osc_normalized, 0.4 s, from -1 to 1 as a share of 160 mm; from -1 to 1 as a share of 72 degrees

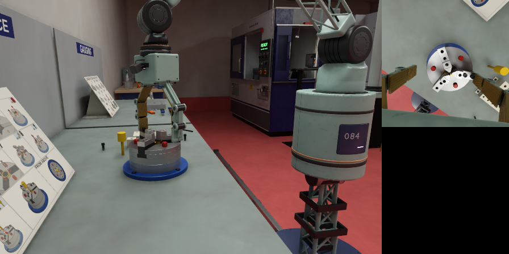R 205 -737 109, 1 0 -100, -86 -52 0, 176. Camera 978 -754 307, -96 15 -22, 15 99 -1

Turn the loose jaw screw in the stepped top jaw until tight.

[-0.004, 0.027, 0.001, 0.000, 0.000, 0.000, -1.00]
